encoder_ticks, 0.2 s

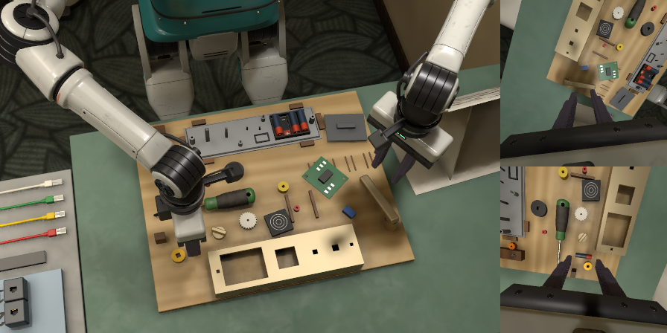R joints 103 19 -116 68 -69 75 -48, 570 -143 878, 0 0 -100, 100 2 0, 59. L joints 108 36 -107 78 -74 87 -17, 544 231 949, 0 0 -100, -83 -56 0, 34. Torso joints 321. Base. Camera 957 -140 1904, -43 12 -89, 21 98 3
3223,2268,725,2816,1257,2906,1499,59,3272,2456,830,2936,1200,3036,1860,34,321,0,0,2048

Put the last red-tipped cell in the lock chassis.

3216,2267,724,2815,1253,2900,1500,59,3272,2456,830,2935,1200,3036,1860,34,321,0,0,2048
